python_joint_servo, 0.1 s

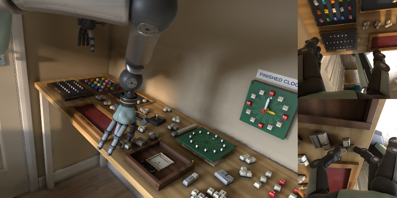R joints 91 41 -124 109 -60 -8 -45, 439 -228 852, -3 -2 -100, -93 -36 4, 29, tips 0 -25 145, 23 96 135, 0 22 146, -23 96 135. L joints -36 137 27 117 -55 24 -120, 477 321 1082, 0 0 -100, 0 -100 0, 126, tips 0 76 145, 23 -74 147, 0 -74 147, -23 -74 147. Torso joints 809. Base. Camera 108 -833 1317, 52 76 -39, 85 -52 12
right.servo_j([1.592, 0.709, -2.156, 1.910, -1.050, -0.148, -0.786])
right.gripper.move(0.029)
right.move_thumb(0.000, -0.025, 0.145)
right.move_index(0.023, 0.096, 0.135)
right.move_middle(0.000, 0.022, 0.146)
right.move_ring(-0.023, 0.096, 0.135)
left.servo_j([-0.636, 2.399, 0.473, 2.038, -0.968, 0.413, -2.088])
left.gripper.move(0.126)
left.move_thumb(0.000, 0.076, 0.145)
left.move_index(0.023, -0.074, 0.147)
left.move_middle(0.000, -0.074, 0.147)
left.move_ring(-0.023, -0.074, 0.147)
torso.move(0.809)
base.move(0.000, 0.000, 0.000)

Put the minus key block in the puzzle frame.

right.servo_j([1.611, 0.708, -2.123, 1.930, -1.090, -0.127, -0.665])
right.gripper.move(0.014)
right.move_thumb(0.000, -0.015, 0.142)
right.move_index(0.023, 0.089, 0.140)
right.move_middle(0.000, 0.009, 0.142)
right.move_ring(-0.023, 0.089, 0.140)
base.move(0.000, 0.000, 0.001)
